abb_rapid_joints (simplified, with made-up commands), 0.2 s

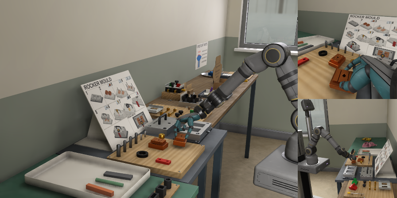R joints -3 25 0 114 85 37 -70, 502 168 43, -16 59 -79, 97 26 0, 17, tips 8 19 104, 16 60 105, 5 37 56. Torso joints 492. Base. Camera -260 1368 557, 60 -76 -25, -78 -62 2
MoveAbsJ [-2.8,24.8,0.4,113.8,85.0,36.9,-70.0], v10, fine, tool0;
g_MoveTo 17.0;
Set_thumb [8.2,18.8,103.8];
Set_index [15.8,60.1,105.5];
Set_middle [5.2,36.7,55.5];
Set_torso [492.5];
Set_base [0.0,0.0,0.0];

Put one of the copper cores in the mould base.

MoveAbsJ [-3.3,18.3,-0.5,117.9,86.6,31.1,-65.0], v150, fine, tool0;
g_MoveTo 2.2;
Set_thumb [16.5,49.4,93.1];
Set_index [17.3,29.1,92.5];
Set_middle [5.2,36.7,53.6];
Set_base [0.0,-0.2,0.0];
